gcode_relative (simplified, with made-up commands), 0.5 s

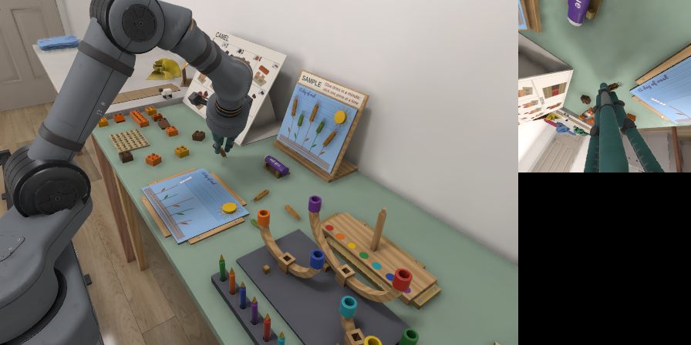R 577 318 798, 16 54 -83, -22 -80 -56, 16. Base. Camera 179 -456 1276, 47 69 -55, 83 -56 1

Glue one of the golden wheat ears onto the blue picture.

G91 G1 X-37.7 Y-5.8 Z0.3 A-0.3 B0.1 C44.3 S14.2
